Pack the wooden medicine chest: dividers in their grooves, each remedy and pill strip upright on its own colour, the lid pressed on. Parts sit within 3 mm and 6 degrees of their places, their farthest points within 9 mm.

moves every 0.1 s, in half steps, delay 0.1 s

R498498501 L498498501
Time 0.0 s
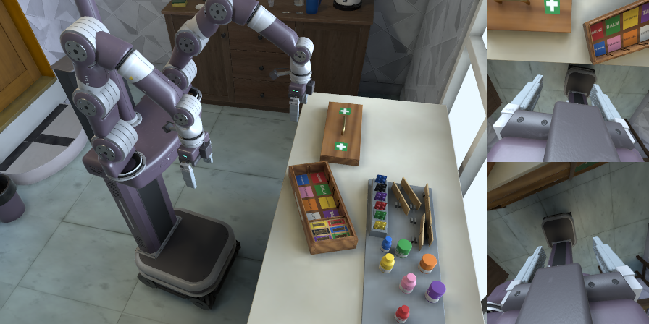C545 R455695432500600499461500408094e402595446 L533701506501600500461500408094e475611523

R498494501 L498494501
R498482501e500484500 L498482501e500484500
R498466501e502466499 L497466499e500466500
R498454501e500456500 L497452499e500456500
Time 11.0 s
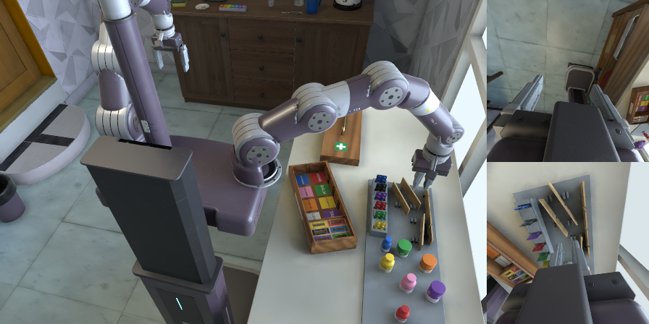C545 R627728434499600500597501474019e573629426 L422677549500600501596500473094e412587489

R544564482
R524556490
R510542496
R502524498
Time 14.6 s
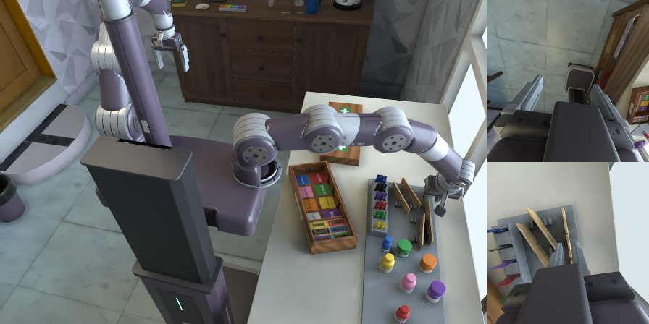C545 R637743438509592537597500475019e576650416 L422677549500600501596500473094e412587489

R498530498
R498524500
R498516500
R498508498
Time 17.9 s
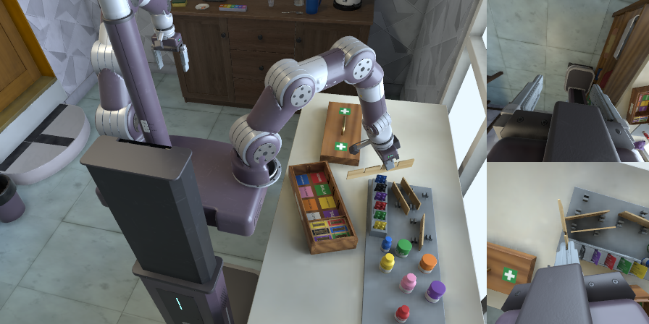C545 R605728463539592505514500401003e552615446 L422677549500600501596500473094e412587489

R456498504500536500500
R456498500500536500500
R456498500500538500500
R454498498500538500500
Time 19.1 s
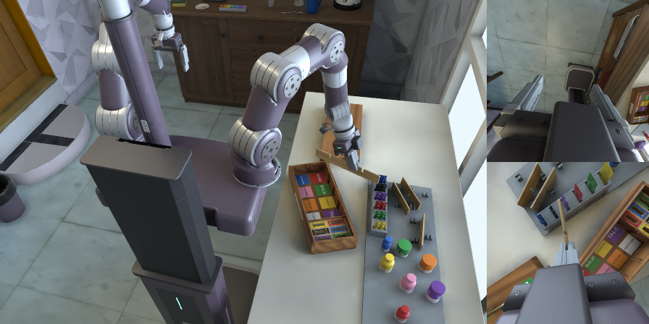C545 R576729461530592474434500425003e539612458 L422677549500600501596500473094e412587489

R450502480500538500500
R450502476500536500500
R450502474500536500500
R448502474498538500500
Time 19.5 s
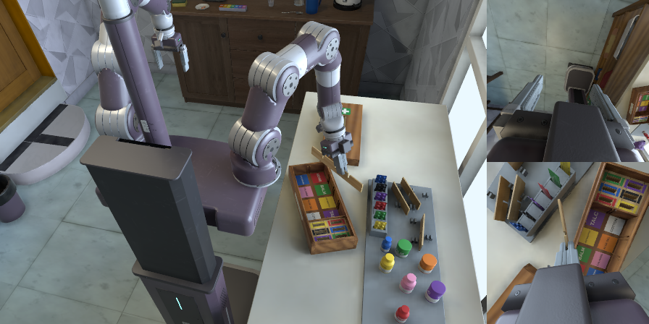C545 R565729457521592467415500447003e536611459 L422677549500600501596500473094e412587489

R450504474500538500500
R450506470500536500500
R454508470500532502500
R460510474500528502500
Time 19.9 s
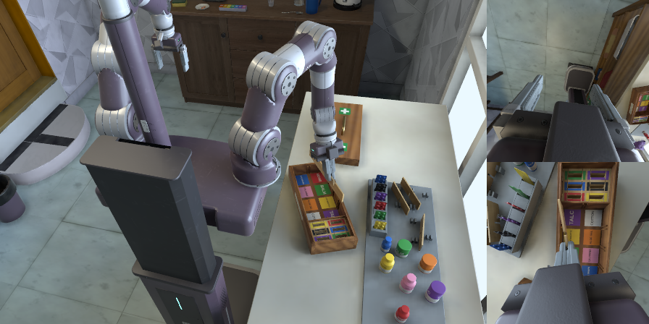C545 R554731451511592462404500473003e535611459 L422677549500600501596500473094e412587489

R470514480500522500500
R478522486500514500500
R488522492500508500500
R494512496
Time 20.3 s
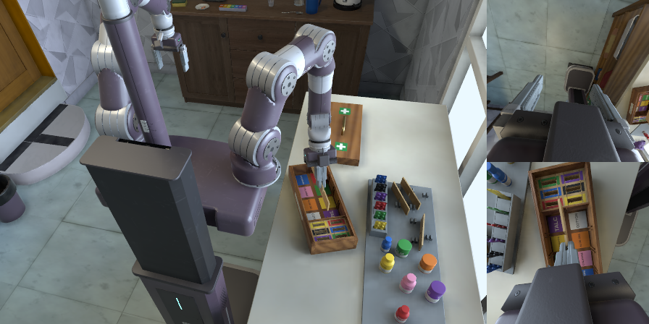C545 R548735448505592461401500487003e535615460 L422677549500600501596500473094e412587489

R498504496
hold
hold
hold
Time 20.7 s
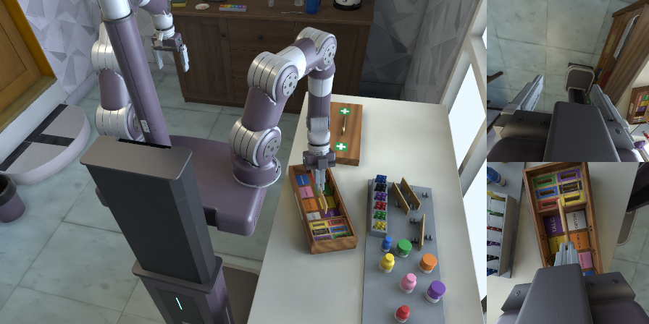C545 R548736447505592461401500487003e536616460 L422677549500600501596500473094e412587489

hold
hold
hold
R500500498
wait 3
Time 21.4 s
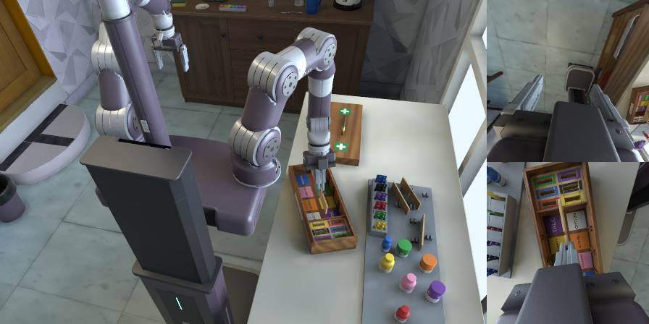C545 R548737447505592461401500487003e536616460 L422677549500600501596500473094e412587489

R500500498
R502502494
R502506492
R500508494
R500508496
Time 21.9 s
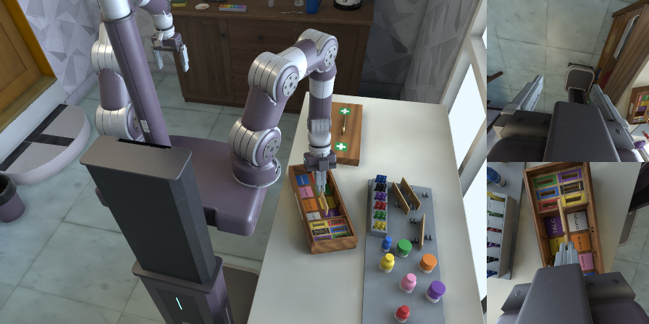C545 R549738446505592461401500487003e537617459 L422677549500600501596500473094e412587489

R498506498
R498504502
R498504504
R498504504
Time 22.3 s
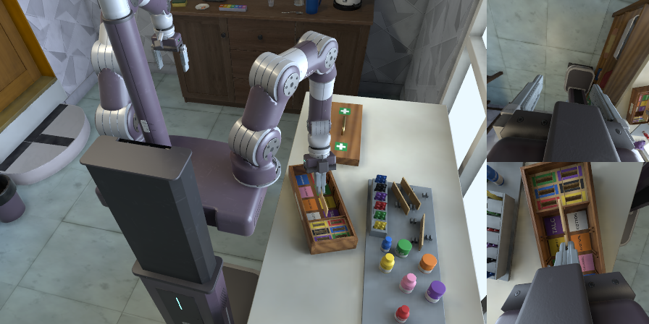C545 R548739447505592461401500487003e537618460 L422677549500600501596500473094e412587489

R498504504
R498506502
R500510500502498498500
R500512500
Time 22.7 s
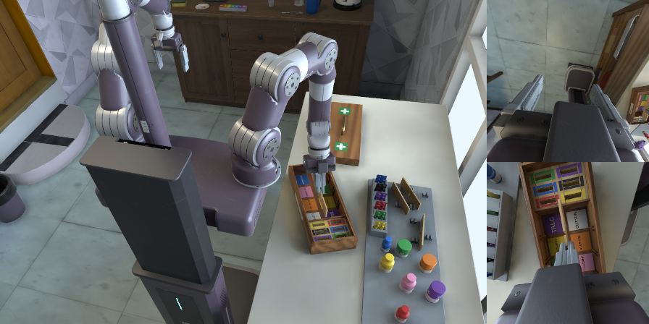C545 R548741447505592462401500487003e537620461 L422677549500600501596500473094e412587489

R500510498500500500500
R500508498
R500510498
R500512498
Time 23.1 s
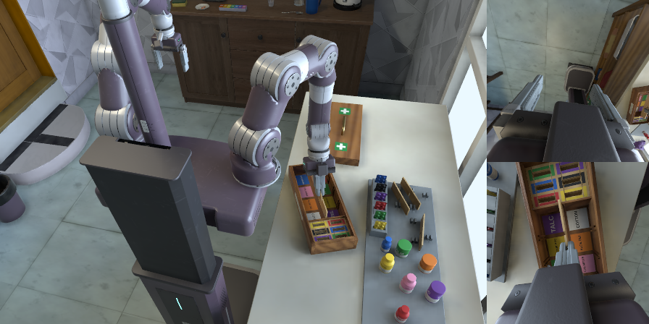C545 R548743447505592462401500487003e538622461 L422677549500600501596500473094e412587489

R500512498
R500512498
R500512498
R500512498500500500500
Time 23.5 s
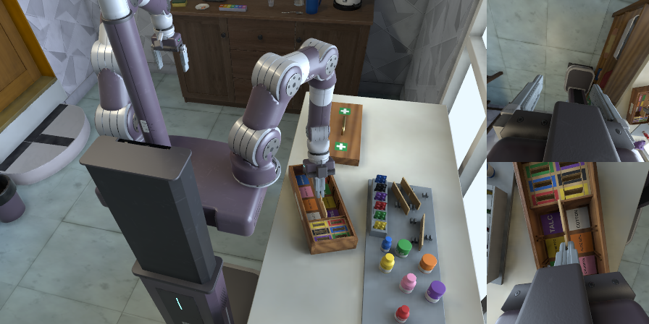C545 R548746447505592462401500487003e538624461 L422677549500600501596500473094e412587489

R500512498
R500512498
R500512500
R500512498
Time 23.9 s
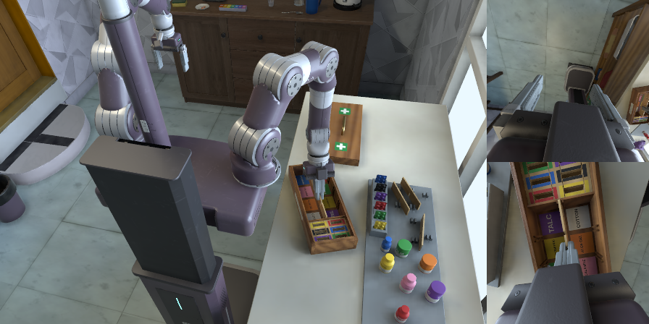C545 R548748447505592462401500487003e539627462 L422677549500600501596500473094e412587489

R500512498
R500512498
R500512498
R500508498
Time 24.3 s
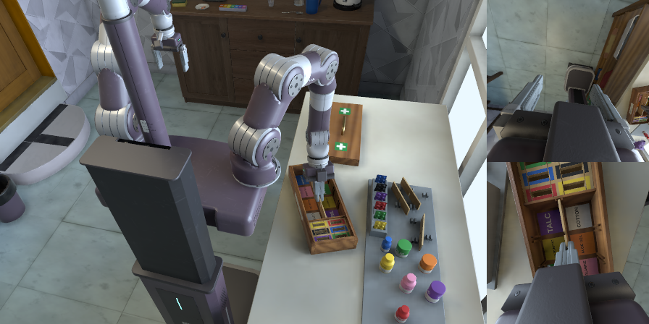C545 R548751447505592462401500487003e539629462 L422677549500600501596500473094e412587489

hold
R500504498502500500500
hold
R500500498500500500500
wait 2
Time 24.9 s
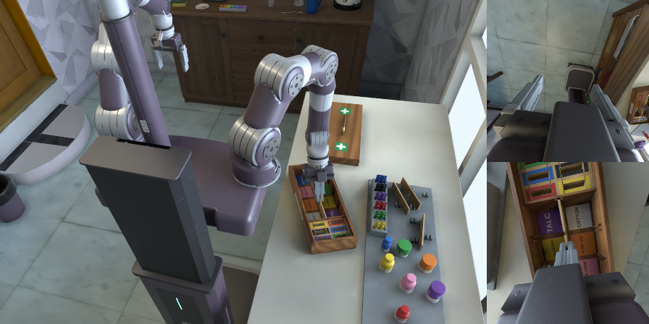C545 R548751447505592461401500487003e539629462 L422677549500600501596500473094e412587489

hold
R500498498
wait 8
R500498498500500500516
hold
hold
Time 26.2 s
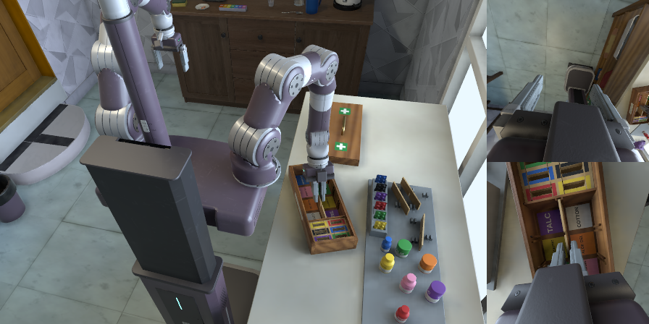C545 R549751447505592461401500487019e539629462 L422677549500600501596500473094e412587489

hold
R498500500502500500500
Re512498512 Le498502502
Re520496520 Le500502500
R500498498e520496522 Le502502500
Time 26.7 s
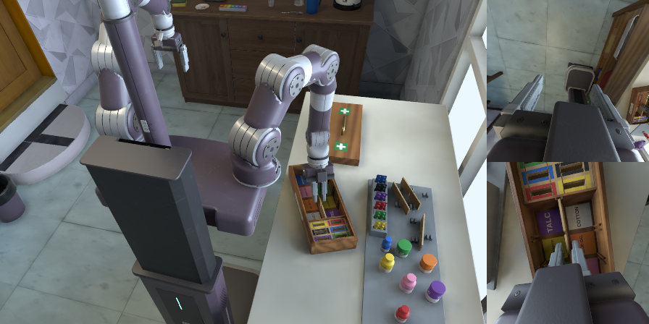C545 R548751447505592462401500487019e541629465 L422677549500600501596500473094e412587489

Re518498520 Le500502500
Re518500520 Le500502500
Re516500518 Le500502500
Re514500518 Le500504502
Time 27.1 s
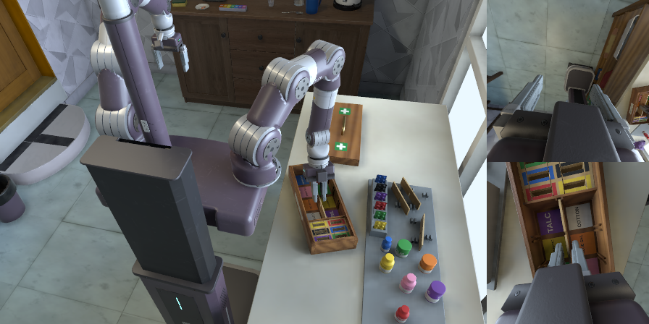C545 R548751447505592462401500487019e545628469 L422677549500600501596500473094e412587489

Re514500516 Le498504502
hold
Re510500512 Le500504502
hold
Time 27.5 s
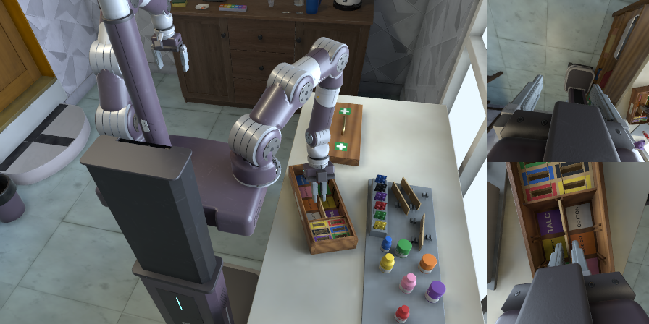C545 R549751447505592462401500487019e548628471 L422677549500600501596500473094e412588489

R500498498
R500486500
R500470498
R504452498504500498500
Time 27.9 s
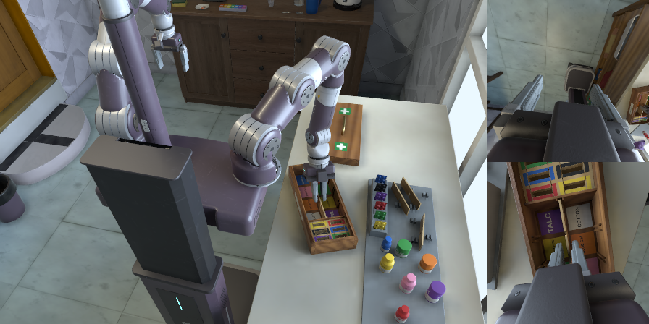C545 R549749447505592462401500487019e547625471 L422677549500600501596500473094e412588489

R510440500508500498500
R528440504516498494500
R548446510526496490500
R560460512532496490500 Le500494506
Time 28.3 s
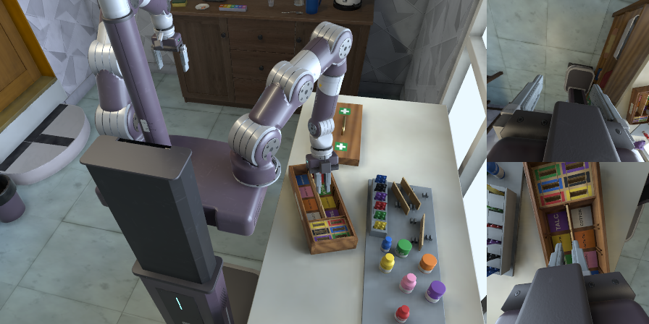C545 R552738448507595469401503486019e547614465 L422677549500600501596500473094e412588489

R562474514536496492500
R554486514534496496500
R544490512528496498500e504494440
R542492512526498498500e506500450
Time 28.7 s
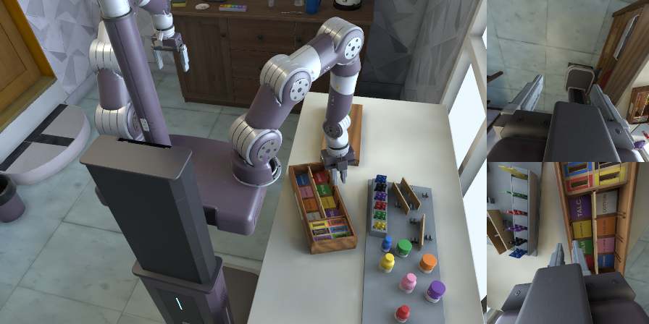C545 R566731451514599496402513485019e548606446 L422677549500600501596500473094e412587489

R560496510520498498500
R588496507512496498500
R602496507
R606500509500498500500
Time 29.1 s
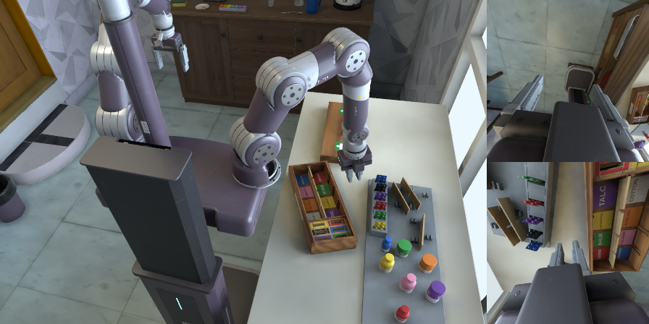C545 R582731453515599508402516485019e554609439 L422677549500600501596500473094e412588489

R608502509496498502500
R606500507496496504500
R602504507496496506500
R600510507496498510500
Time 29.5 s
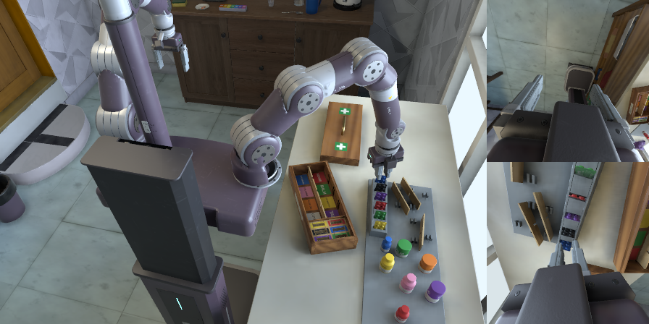C545 R606731455511599505402512483019e563618439 L422677549500600501596500473094e412588489

R592522507496498512500
R580534509496498514500
R550538508496498510500
R520538504
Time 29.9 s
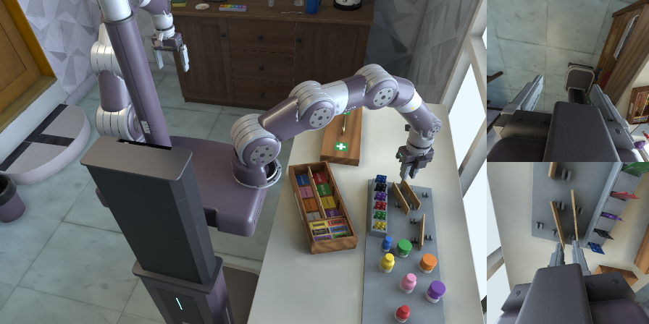C545 R625737456500600501402500482019e572640439 L422677549500600501596500473094e412588489

R504528502
R498512502502498500500
R498502502
hold
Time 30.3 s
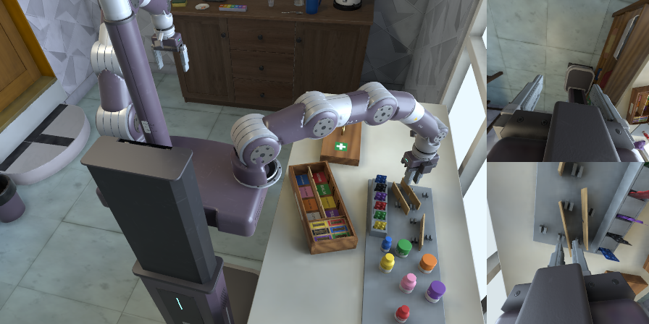C545 R626742456499600501402499481019e572645439 L422677549500600501596500473094e412588489

hold
hold
hold
hold
hold
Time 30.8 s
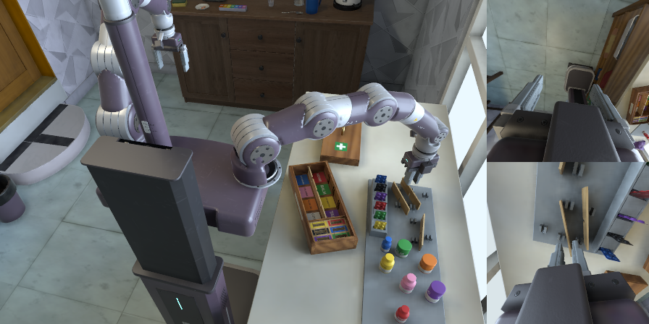C545 R626742456499600501402499481019e572645439 L422677549500600501596500473094e412588489

R496498500
hold
R496496498
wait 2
R496514500500502500500
